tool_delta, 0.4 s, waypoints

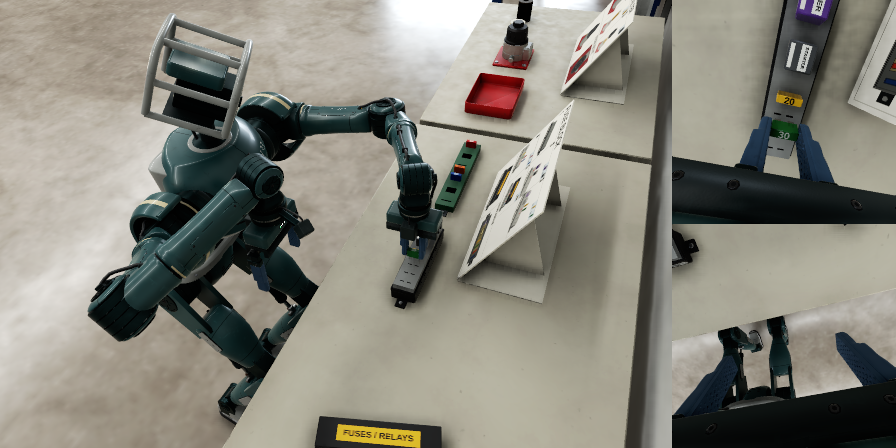R -172 768 716, 0 100 0, -42 0 -91, 110. L 98 918 866, 0 100 0, 91 0 -41, 28. Base. Camera 1012, -6 69 72, 100 8 0

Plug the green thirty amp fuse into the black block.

R500500500 L500500504500500500472
